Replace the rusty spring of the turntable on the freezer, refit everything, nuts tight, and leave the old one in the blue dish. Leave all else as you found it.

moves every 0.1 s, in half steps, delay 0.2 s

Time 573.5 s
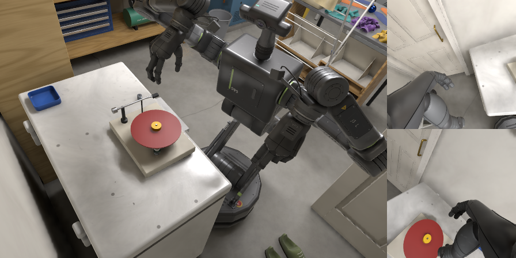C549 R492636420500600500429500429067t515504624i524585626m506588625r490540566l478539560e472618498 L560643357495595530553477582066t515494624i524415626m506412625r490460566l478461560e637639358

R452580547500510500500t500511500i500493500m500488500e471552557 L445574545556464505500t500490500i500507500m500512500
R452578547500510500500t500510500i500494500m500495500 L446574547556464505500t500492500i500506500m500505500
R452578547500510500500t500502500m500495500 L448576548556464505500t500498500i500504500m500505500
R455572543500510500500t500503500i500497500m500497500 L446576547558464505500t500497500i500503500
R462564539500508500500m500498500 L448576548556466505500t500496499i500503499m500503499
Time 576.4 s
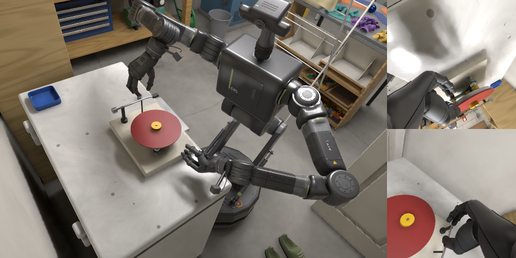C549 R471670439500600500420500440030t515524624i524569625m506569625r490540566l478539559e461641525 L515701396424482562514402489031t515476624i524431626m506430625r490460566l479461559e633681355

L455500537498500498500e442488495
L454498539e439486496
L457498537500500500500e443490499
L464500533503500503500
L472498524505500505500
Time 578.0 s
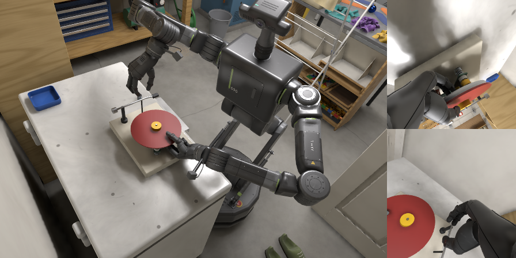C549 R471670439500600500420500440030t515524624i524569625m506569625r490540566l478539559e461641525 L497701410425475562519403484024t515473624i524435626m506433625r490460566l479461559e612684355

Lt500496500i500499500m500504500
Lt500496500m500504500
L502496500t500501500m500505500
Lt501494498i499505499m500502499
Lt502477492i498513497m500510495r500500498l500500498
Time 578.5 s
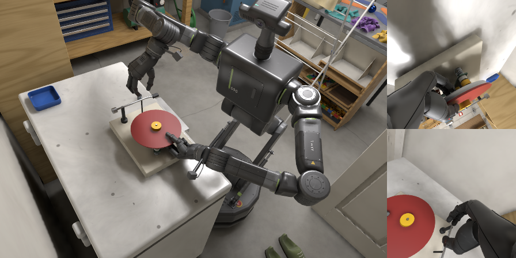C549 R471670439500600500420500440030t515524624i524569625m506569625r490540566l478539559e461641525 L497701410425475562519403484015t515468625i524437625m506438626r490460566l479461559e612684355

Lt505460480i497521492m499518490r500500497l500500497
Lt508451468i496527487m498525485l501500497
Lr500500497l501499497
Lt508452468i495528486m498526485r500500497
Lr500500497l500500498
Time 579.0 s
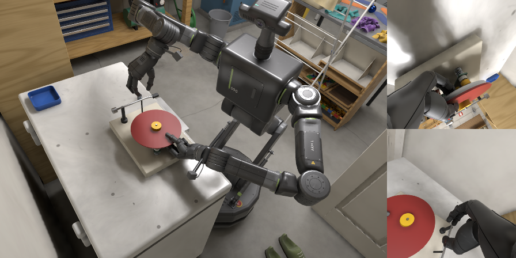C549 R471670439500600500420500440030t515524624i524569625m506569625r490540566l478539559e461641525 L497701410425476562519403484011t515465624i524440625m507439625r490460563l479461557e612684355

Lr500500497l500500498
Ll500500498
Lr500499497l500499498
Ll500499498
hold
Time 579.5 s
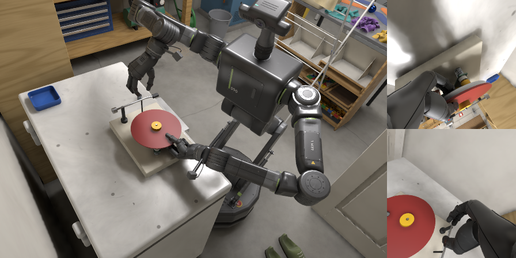C549 R471670439500600500420500440030t515524624i524569625m506569625r490540566l478539559e461641525 L497701410425476562518403485010t515464624i524440625m506439625r491460559l479460553e612684355

Lr499499499l500499499
hold
Lr499499499
Lr500499499
Lt508453469r500498499
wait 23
Li495529485
hold
L502494502502500502500
L502492502505500503500t508454469
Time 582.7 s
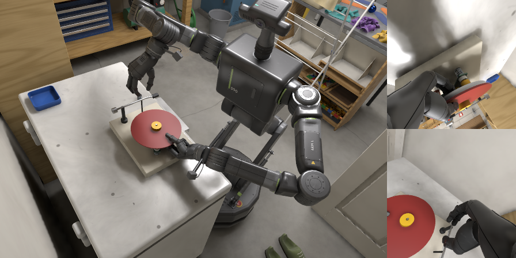C549 R471670439500600500420500440030t515524624i524569625m506569625r490540566l478539559e461641525 L497701410425476562518403485010t515464624i524440625m506439625r490457556l478459551e612684355

L502484502507500506500
L502472502
L502458502503500505500
L502452502
L502452502503500503500
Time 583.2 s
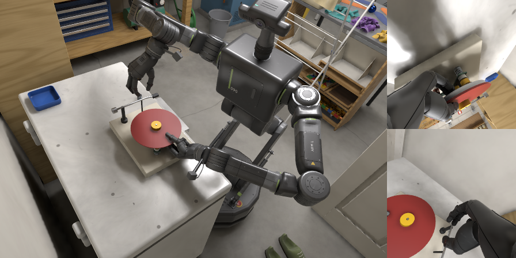C549 R471670439500600500420500440030t515524624i524569625m506569625r490540566l478539559e461641525 L496699410425474561520404482011t515464624i523439625m506439625r490457556l478459551e612683354

L502454502
L502466502
L502480502
Lt507454470
hold
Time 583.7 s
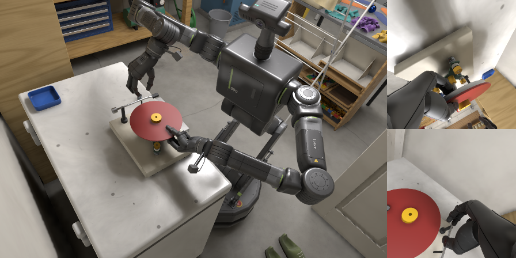C549 R471670439500600500420500440030t515524624i524569625m506569625r490540566l478539559e461641525 L496690410425473561519404482010t515464624i523439625m506439625r490457556l478459551e612679354

hold
hold
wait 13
Lm499527484
hold
hold
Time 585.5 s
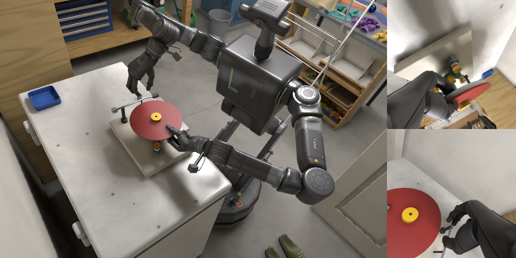C549 R471670439500600500420500440030t515524624i524569625m506569625r490540566l478539559e461641525 L496690410425473561520404482011t515464624i523439625m506439625r490457556l478459551e612679354

L516492485500500502500
L528492465498500502500
L546492443
L557494429
L564494418502500502500t507454471e577512505
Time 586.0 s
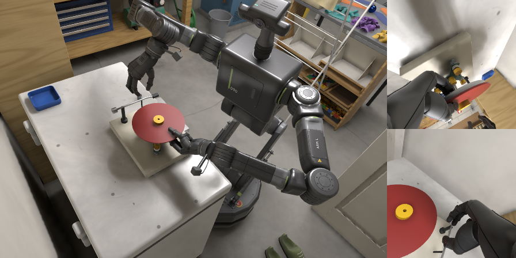C549 R471670439500600500420500440030t515524624i524569625m506569625r490540566l478539559e461641525 L501689404425475561519403484011t515464624i523439625m505439625r490457556l478459551e619680353

L567500415e576508507
L568508417
L570520419
L569528423
L568536427
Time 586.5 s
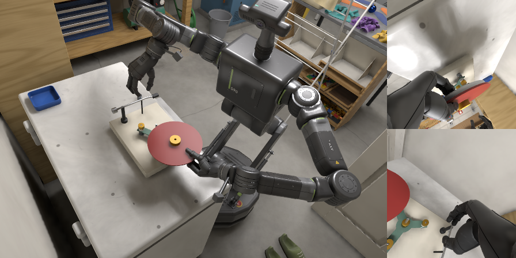C549 R471670439500600500420500440030t515524624i524569625m506569625r490540566l478539559e461641525 L518692382425476561518403484011t515464624i523439625m505439625r490457556l478459551e638682356

L565540431
L565542429
L567542429
L567540431t506454471e524500510
L565540431
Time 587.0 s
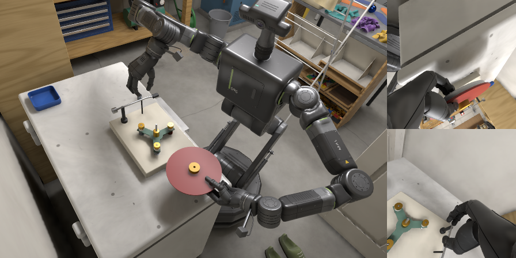C549 R471670439500600500420500440030t515524624i524569625m506569625r490540566l478539559e461641525 L536704362425476562518403484011t515464624i523439625m505439625r490457556l478459551e650685360

L563540432
L548550450
L530556468i495530484
L513550487
L505536497
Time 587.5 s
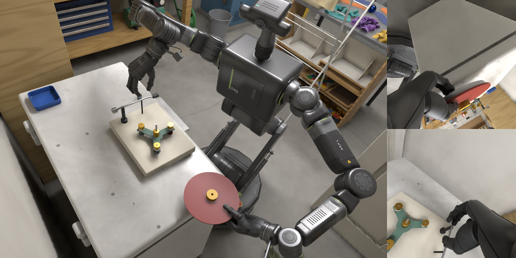C549 R471670439500600500420500440030t515524624i524569625m506569625r490540566l478539559e461641525 L550716347425476562518403484011t514464624i523439625m505439625r490457556l478459551e652686361

L502522502i494529485
L499516504
L499508504
L499502504500500502500
Lm499527484
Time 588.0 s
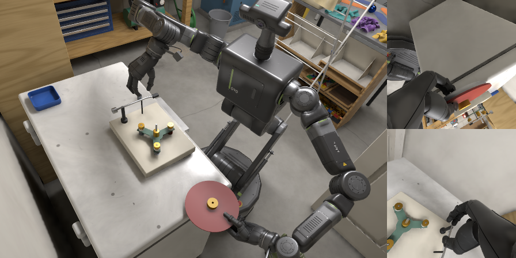C549 R471670439500600500420500440030t515524624i524569625m506569625r490540566l478539559e461641525 L551725345425476562518403484011t514465624i524440625m505439625r490457556l478459551e650690362

hold
L500494502
hold
hold
Li494530484
hold
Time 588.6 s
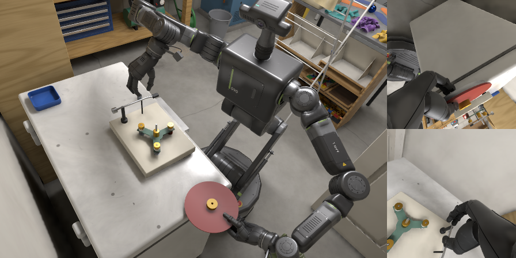C549 R471670439500600500420500440030t515524624i524569625m506569625r490540566l478539559e461641525 L551725345425476562518403485010t515465624i525440625m506439625r490457556l478459551e650690362

hold
Li495530484
Lt507455471
hold
hold
hold
hold
Lt506455471
hold
hold
hold
hold
hold
hold
Lt506455472
hold
hold
hold
hold
hold
hold
hold
hold
hold
hold
hold
hold
hold
hold
hold
hold
hold
hold
hold
hold
hold
Li495531483
hold
hold
hold
hold
hold
hold
Li495531483
hold
hold
hold
hold
hold
hold
hold
hold
hold
hold
hold
hold
hold
hold
hold
hold
hold
Lt506455473
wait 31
R502498502500502500500
R500500500500514500500
R500504498500532500500
R501508494500562500500e505462444 L499496504
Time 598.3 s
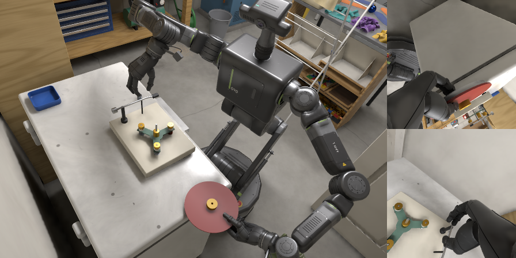C549 R471670439500600500419500442030t515524624i524569625m506569625r490540566l478539559e461641524 L551725345425476562518403485011t515465624i524440625m506439625r490457556l478459551e650690362

R500510490500586500500e521426425
R501514488502602500500e544394414 Li494531482
R501516486502610502500e562386408 L502496502
R499518485500614502500e572400401
R496520483500614502500e558442400
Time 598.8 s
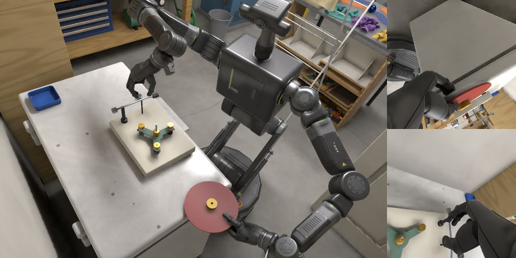C549 R471673436501600500400501495030t515524624i524569625m506569625r490540566l478539559e465627510 L551726346425476562518403485011t515465624i524440625m506439625r490457556l478459551e650690362

R496522483500610502500e534486403
R496528481500610500500e517516407
R496528481500612500500e508528420
R498530481500610500500e503534435
R499532485500610502500e497536450
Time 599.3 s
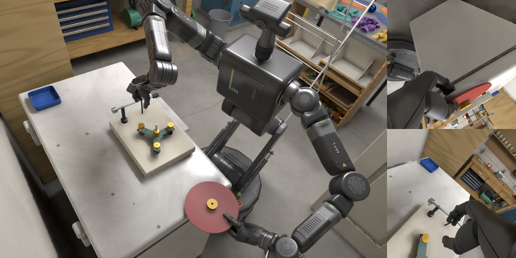C549 R471679431500600500443500582030t515524624i524569625m506569625r490540566l478539559e477615486 L551726345425476562518403485010t515465624i524440625m506440625r490457556l478459551e650690362

R501534488498610502500e482546469
R499534494498610500500e474546490
R498536498498610500500e471538510
R498536500500612500500e467534529 Lt507455472
R500534502500612500500e457538554
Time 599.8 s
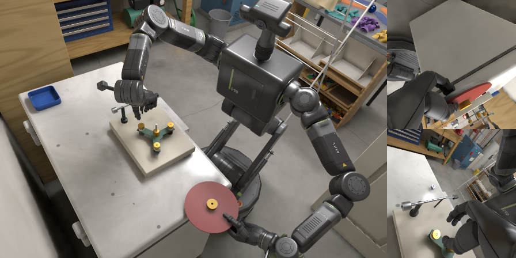C549 R470688426500600500538500593030t515524624i524569625m506569625r490540566l478539559e475625475 L551726345425476562518403485010t515465624i524440625m506440625r490457556l478459551e650690362

R499532504500610500500e451544573
R501528504498608500500e450548591
R501524504498610502500e458542601
R501520504498610502500
R501516504498612502500e484516607
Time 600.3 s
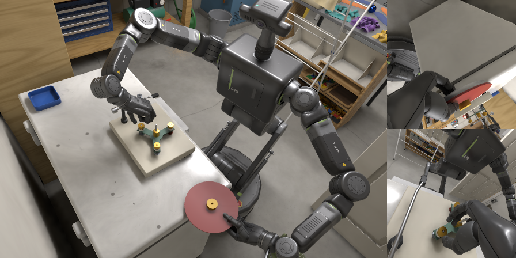C549 R470698426500600501600500509030t515524624i524569625m506569625r490540566l478539559e462637495 L551726346425476562518403485010t515465624i524440625m506440625r490457556l478459551e650690362

R501512504498608502500e492514605
R501510504498606502500e499514594
R502508502498598502500e507500577
R502506500498576502500e508494553
R504502501498550500500e505498532
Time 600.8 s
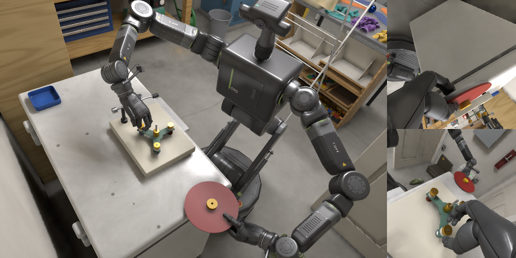C549 R470702426500600501570501428030t515524624i524569625m506569625r490540566l478539559e460640516 L551726346425476562518403485010t515465624i524440625m506440625r490457556l478459551e650690362

R502502502498524500500
hold
R500498502500502500500
R502498502
hold
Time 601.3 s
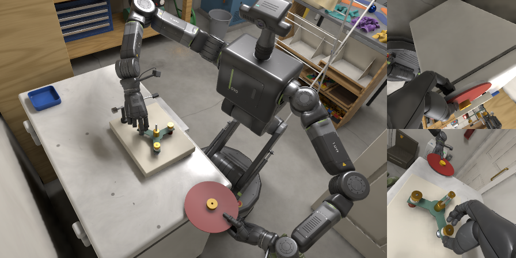C549 R470704426500600500536500407030t515524624i524569625m506569625r490540566l478539559e461639523 L551726346425476562518403485010t515465624i524440625m506440625r490457556l478459551e650690362

hold
hold
hold
R499498504
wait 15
Lm498526484
Li494531482
hold
hold
hold
hold
R501498504t500505500i500496500m500496500
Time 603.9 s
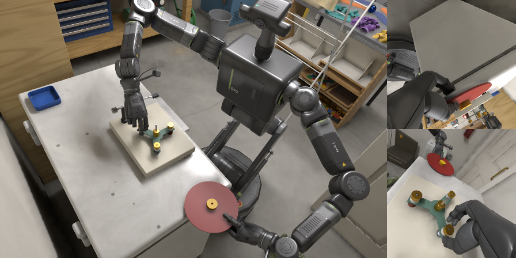C549 R470704426500600500535500406030t515524624i524569625m506569625r490540566l478539559e461639523 L551726346425476562518403485010t515465624i524440625m507440625r490457556l478459551e650690362

Rt500506500i500495500m500495500
R499498504i500495500m500495500
Rt500505500i500495500m500495500 Lt506455472
Rt500499500i500495500m500497500
Ri500497500m500500499
Rt500507498i499497499m500497498r500500499
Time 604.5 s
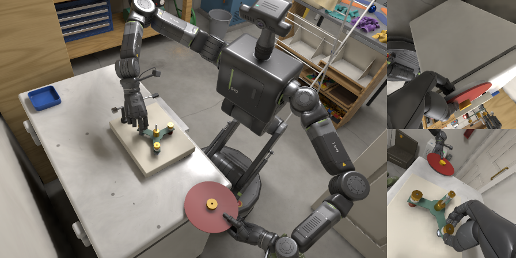C549 R470704426500600500535500406019t515529625i524563626m507564626r490540566l478539559e461640524 L551726346425476562518403485010t515465624i524440625m507440625r490457556l478459551e650690362

R501500504500498502500t501514497i499495498m499494498r500500497l501501498
R501498504500492502500t501513497
R501498504500482500500i499494498m500494498r500500497l501501497
R500498502500458498500t500510497r500500497
R500498502500434500500r500500497l500500498
R500498502500410500500r500500497l500500498
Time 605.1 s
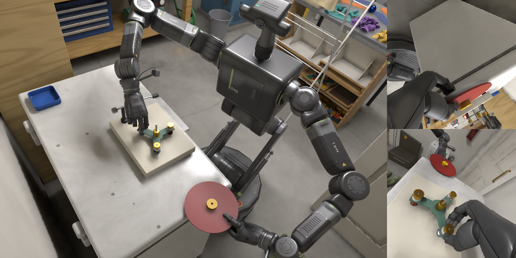C549 R470704426499600500541500409017t516531624i524562625m506563625r490540563l479540557e461640523 L551726346425476562518403485010t515465624i524440625m507440625r490457556l478459551e650690362

R502498502500396500500t499511497r500500497l500500498
R502498502500390500500l500501498
R502498502500388500500t499513496i499493498m499493497r500501497l500501498
R502498502500388500500t499515496m499492497l500501498e511502396
R501498504500390500500t499515495l500501498
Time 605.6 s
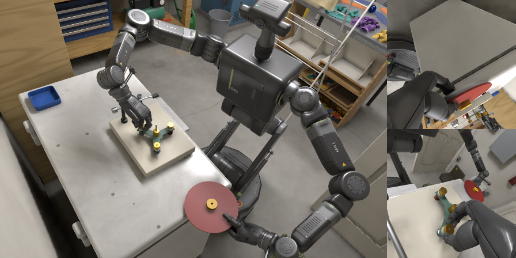C549 R470704426499600500597501474017t516531624i523562625m506563625r490540559l479541553e458647501 L551726346425476562518403485010t515465624i524440625m507440625r490457556l478459551e650690362

R501498504500390500500r499501499
R502498502502390500500e526494420
R502498502502388502500e534470424
R502498502502388502500t499516495r500502499e539454439
R501498504500390502500e537446453
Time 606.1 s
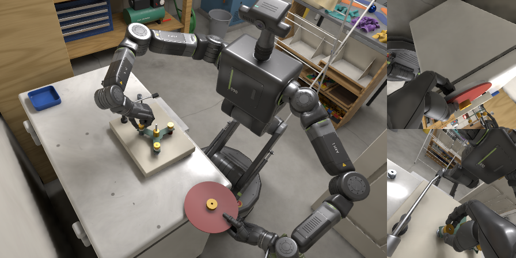C549 R470704426501600499581500558016t516530624i524561625m506562625r490541556l478542551e462647483 L551726346425476562518403485010t515465624i524440625m507440625r490457556l478459551e650690362

R501498504500388502500
R501498504500388502500e519466490
R501500504500386502500
R501500504500388502500t497515495
R501498504500388502500
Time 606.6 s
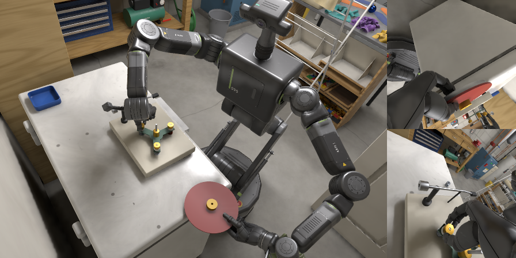C549 R470704426500600500486500599016t516531624i524561625m506562625r490543556l478542551e470635475 L551726346425476562518403485010t515465624i524440625m507440625r490457556l478459551e650690362

R499498506500388500500
R499500506500388500500
R501500506498388502500
R501500506498388502500
R501500506498386500500
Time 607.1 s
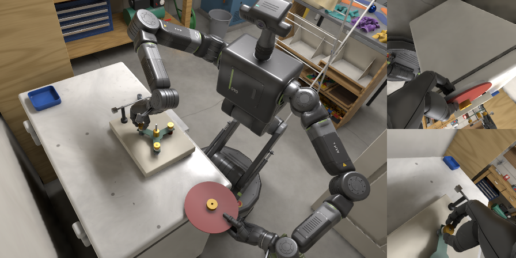C549 R470704426500600501414500551016t515531624i524561625m506562625r490543556l478542551e467632483 L551726345425476562518403485010t515465624i524440625m507440625r490457556l478459551e650690362

R499500504500388500500e478514604
R501500506498388500500
R501500506498390500500
R501500506498394500500
R501500506498398500500e499534584
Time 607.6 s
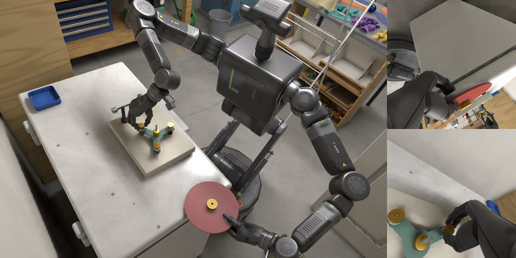C549 R470704426500600501415500448016t515531624i524561625m506562625r490543556l478542551e461637513 L551726346425476562518403485010t515465624i524440625m507440625r490457556l478459551e650690362

R499500504498406500500
R499498504498414500500
R499500504496424499500
R499498504496448499500
R499498504496476499500
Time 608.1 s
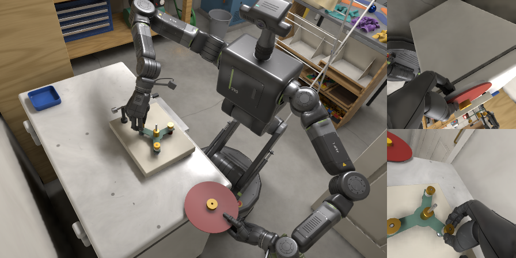C549 R470704426499600501482501402016t515531624i524561625m506563625r490543556l478542551e461644527 L551726346425476562518403485010t515465624i524440625m507440625r490457556l478459551e650690362

R499498504498494500500
hold
hold
Li494531483
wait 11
R500498502498508500500t498508498i499497499m500496498
R499498504500520500500t501500500i500499500m500499500
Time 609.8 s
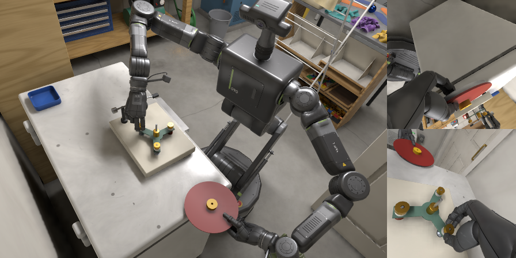C549 R470704426499600500498500400016t515531624i524561625m506563625r490543556l478542551e460646528 L551726346425476562518403485010t515465624i524440625m507440625r490457556l478459551e650690362

R499498504500542500500t500499500i500501500m500501500e504480493
R499498504500566500500t500498500i500502500m500501500
R501498504498584500500t500498500i500502500m500502500e495496468
R502498502498592502500t500497500i500502500m500503500e490508446
R502498502498600502500t500498500
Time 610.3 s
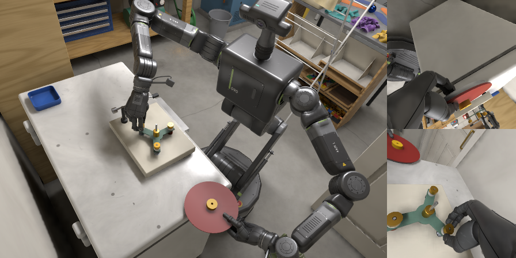C549 R470704426500600501464501407020t515529624i524564626m506564625r490543556l478542551e460643524 L551726346425476562518403485010t515465624i524440625m507440625r490457556l478459551e650690362

R502498502500606500500i499502500
R502494500500612500500m500501500r500499502l500499501
R502498502500612500500i500502500r500498506l501498505e520460384
R502498502500612500500m501501500r500498504l500498504
R501496504502610500500r500498507l501499506e529474402
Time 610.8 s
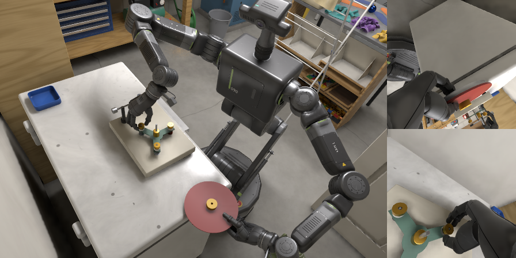C549 R470704426500600500407500464025t515527624i523567626m506567625r490543556l478542551e460640507 L551726346425476562518403485010t515465624i524440625m507440625r490457556l478459551e650690362

R501498504502612500500r500499505e536474406
R501498504502612500500l501499504e539472419
R502498502500610500500r500500502l500500502e538476431
R502498502500610500500l500500501e529490447
R499496504498610500500
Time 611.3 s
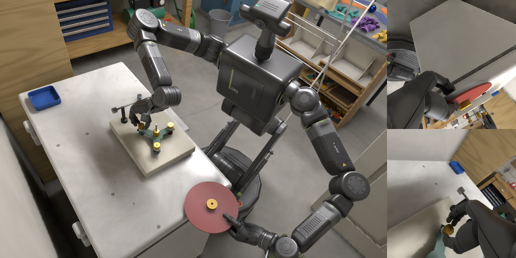C549 R470704426500600500425500566026t515526624i524568626m507568625r490540565l479539559e470631479 L551726346425476562518403485010t515465624i524440625m507440625r490457556l478459551e650690362

R499498504498610500500
R499498504500610500500e497522487
R499500504500610500500
R502498502500610500500
R501498504498610500500
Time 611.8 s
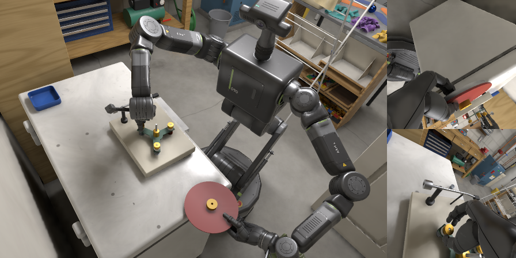C549 R470704426500600500504500600026t515526624i524568626m507568625r490540566l479539559e471634474 L551726346425476562518403485010t515465624i524440625m507440625r490457556l478459551e650690362

R499498504498610500500
R499498504498612500500
R499498504500610500500
R501498504500610500500e472510586
R501498504498608500500e473518602
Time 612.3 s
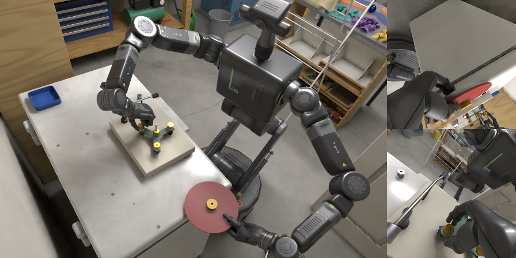C549 R470704426500600500586500551026t515526624i524568626m507568625r490540566l479539559e465638483 L551726346425476562518403485010t515465624i524440625m507440625r490457556l478459551e650690362

R501498504498608500500
R501496504498610502500e490506606
R501498504500610502500
R501496504498606502500e504502589
R502496502498604500500
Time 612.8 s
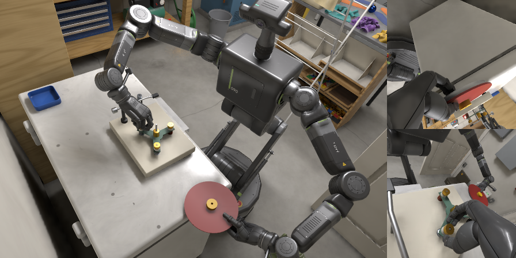C549 R470704426499600501585501447026t515526624i524568626m507568625r490540566l479539560e460640512 L551726346425476562518403485010t515465624i524440625m507440625r490457556l478459551e650690362

R503496503496580499500
R504496501498540500500
hold
R500500502500500500500
hold
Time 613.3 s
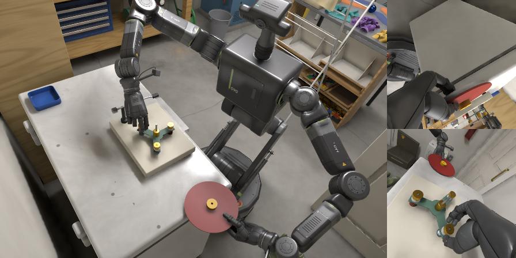C549 R470703426500600500536500407026t515526624i524568626m507568625r490540566l479539559e462637523 L551726346425476562518403485010t515465624i524440625m507440625r490457556l478459551e650690362

hold
hold
R502498502500492500500t500505500i500494500m500495500
R502498502500482500500e491522494
R500498502500458500500i500494500m500495500 Lt507455472
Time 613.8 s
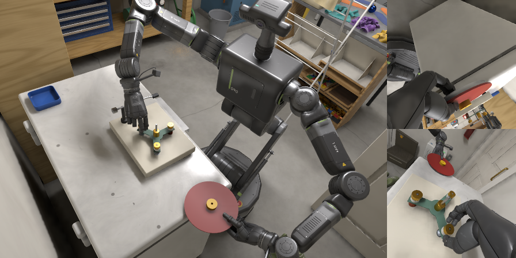C549 R470704426500600500536500407026t515526624i524568626m507568625r490540566l479539559e462637523 L551726346425476562518403485010t515465624i524440625m507440625r490457556l478459551e650690362

R500498502500434500500t500499500i500493500m500499500
R500498502500412500500t500503499i499497499m500498499
R501498504500398500500t500508498i499496498m500496498r500500498l500500498
R502498502500390500500t500513497i498495498m499494498r500500497l501500497
R502498502500388500500t500511497i499494498
